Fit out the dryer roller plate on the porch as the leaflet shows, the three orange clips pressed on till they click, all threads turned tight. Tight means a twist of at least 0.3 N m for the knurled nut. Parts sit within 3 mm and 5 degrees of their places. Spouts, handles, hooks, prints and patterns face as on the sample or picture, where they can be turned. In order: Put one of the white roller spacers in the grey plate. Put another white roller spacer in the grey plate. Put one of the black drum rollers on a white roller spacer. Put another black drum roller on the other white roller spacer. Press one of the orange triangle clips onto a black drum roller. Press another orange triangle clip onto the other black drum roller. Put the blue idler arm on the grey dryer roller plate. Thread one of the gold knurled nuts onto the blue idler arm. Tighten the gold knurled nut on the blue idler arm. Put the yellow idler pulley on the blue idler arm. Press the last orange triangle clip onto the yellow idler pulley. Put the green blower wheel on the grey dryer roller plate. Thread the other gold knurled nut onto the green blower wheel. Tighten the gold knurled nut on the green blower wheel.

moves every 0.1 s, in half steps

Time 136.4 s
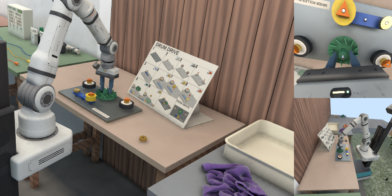C523 R464668648500600500412500548040e427548590

R500500500
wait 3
R502474494500496500500
R508450484500492500504
R522440458500480500500
R538452433500468500500
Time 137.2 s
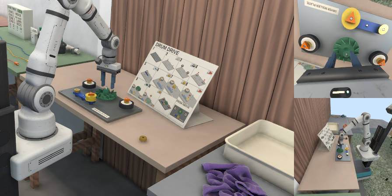C523 R467659643500600500408500540044e425546584

R549474413500462500500
R552492403498462499500
R553506401498462499500
R555512403498462499500
R553514401497460500500
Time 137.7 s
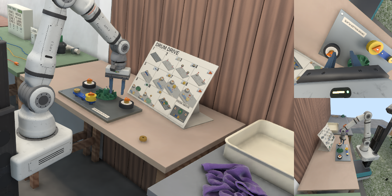C523 R480659619500600501400500507044e424543573

R553512401497460500500
R553512401500462500500
R553512401500462500500
R553512401498462499500
R553512401498460499500
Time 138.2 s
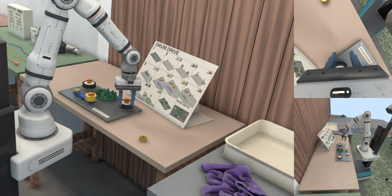C523 R492661597500600501403500477044e428543567

R555512400498460499500
R555514400498460499500
R555514400498462499500
R553514401498462499500
R552516403498462499500
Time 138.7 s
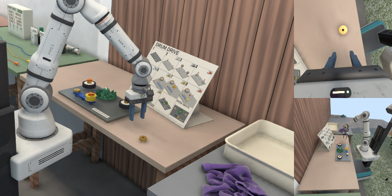C523 R506665570500600501418500443044e437545561

R550520409498462499500
R540526427497470500500
R529528449497480500500
R515518476
R505506491
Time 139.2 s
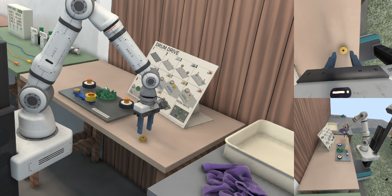C523 R514670557500600500430500428044e446548556

hold
hold
hold
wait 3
R500520500
R498538499
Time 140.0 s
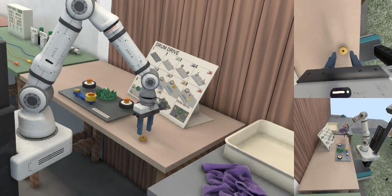C523 R513672557500600500430500428044e447549556

R497548500
R500540500
R500526500
R500510500
hold
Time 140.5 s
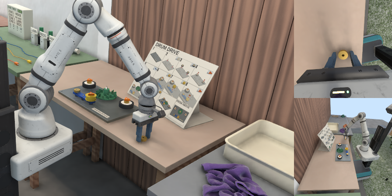C523 R513679557500600500430500428044e452551556

hold
hold
R500500500500500500460
R500498500500500500460
R500500500500500500460
R500500500500500500467
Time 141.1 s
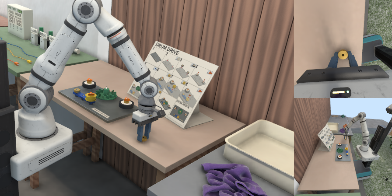C523 R513679557500600500430500428030e452551556

hold
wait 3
R493480512500494500500
R483462530500488500500
R471452557501476498500
R459458578500468500500
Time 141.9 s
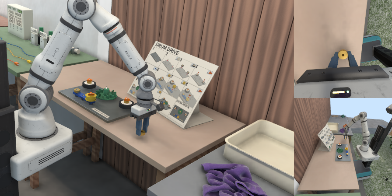C523 R510673562500600500436500423029e446548558

R453466591502462501500
R451472594502462501500
R451474594502462501500
R451474594500462500500
R449474596500460500500
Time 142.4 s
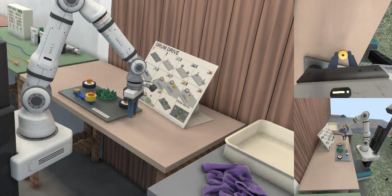C523 R498666585500600499465500406029e434544565

R448476594502460501500
R449476596502462501500
R449476596502462501500
R449474596502462501500
R451474594502462501500
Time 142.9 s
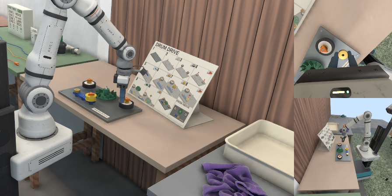C523 R485660609500600500498500400029e426543569

R451474594502462501500
R451476597502462501500
R449476596502460501500
R449476596500460500500
R451478594500462500500
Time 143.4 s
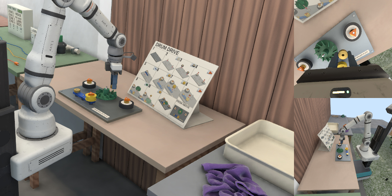C523 R473653632500600500532500405029e422543575

R452484590502464501500
R462498575502472501500
R471508554502480501500
R486510530
hold
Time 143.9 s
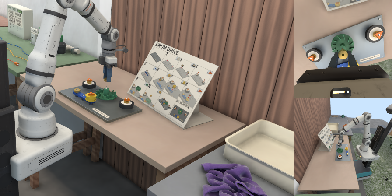C523 R464653648500600500551500414029e422545583

R500498500
hold
hold
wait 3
R500516500
R500532500
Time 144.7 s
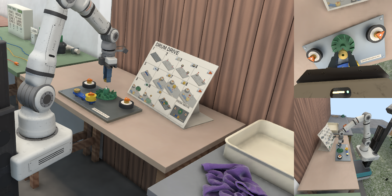C523 R464655648500600500551500414029e423545583

R500538500
R500530500
R500520500
R500516500
R500514500
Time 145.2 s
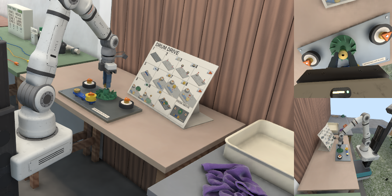C523 R464661649500600500551500414029e425546587

R498512499
hold
R500504500
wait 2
R499504502500544500500
R499504502500588500500
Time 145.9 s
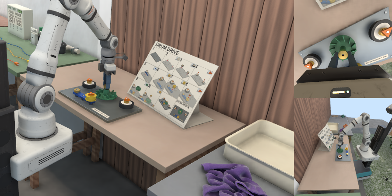C523 R464662648500600500535500406029e425547587

R500504500500614500500
R500504500500616500500
R500504500500616500500
R500504500501616498500
R500504500501616498500
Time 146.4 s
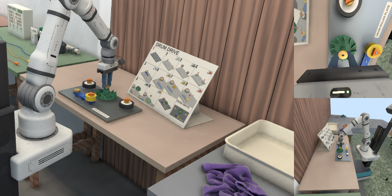C523 R464662649500600500441500420029e425547587

R500504500501618498500
R500504500501618498500
R500504500501616498500
R500504500501616498500
R500504500501616498500
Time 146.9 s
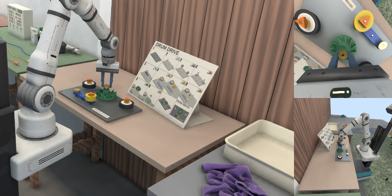C523 R464662649500600500400500497029e425547588

R500504500501618498500
R498504499501618498500
R498504499501618498500
R498504499501616498500
R498504499500616500500
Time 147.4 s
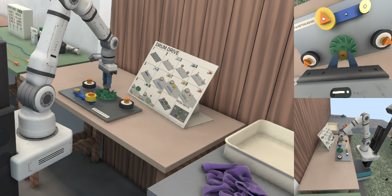C523 R464662649500600501452500588029e425547587

R497504500500616500500
R497504500500616500500
R497504500500616500500
R497504500500618500500
R497504500500618500500
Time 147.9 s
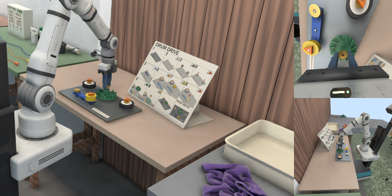C523 R464662648500600500548500588029e425547587

R499504502500616500500
R499504502502616501500
R499504502502616501500
R499504502500618500510
R499504502501618498500
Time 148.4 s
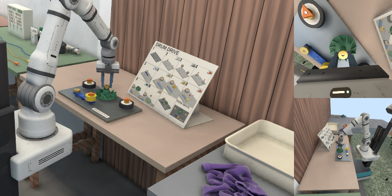C523 R464662648500600500600500507029e425547588

R499502502501610498500
R499502502500572500500
R500500500500530500500
hold
hold
hold
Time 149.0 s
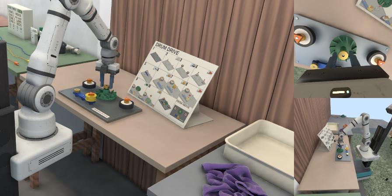C523 R464662649500600500594500465039e425547588

hold
hold
R498500499500454500500
R500500500500408500500
R500498500500382500500
R501498498500380500500
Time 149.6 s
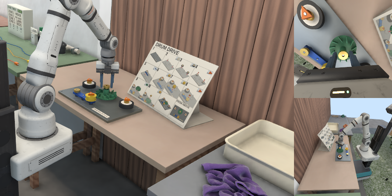C523 R464662649500600500599500515039e425547588

R501500498500380500500
R500500500500380500500
R500500500499380502500
R500498500499380502500
R500500500500380500500
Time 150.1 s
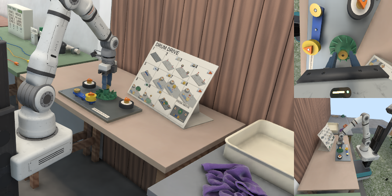C523 R464662649500600500527500596039e425547587

R500500500500380500500
R498500499498380499500
R500500500498380499500
R500500500500380500500
R500498500500380500500
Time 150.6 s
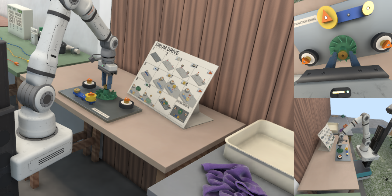C523 R464662649500600500430500572039e425547587

R500498500500380500500
R500500500500380500500
R500500500500380500500
R500500500498380499500
R500498500498380499500
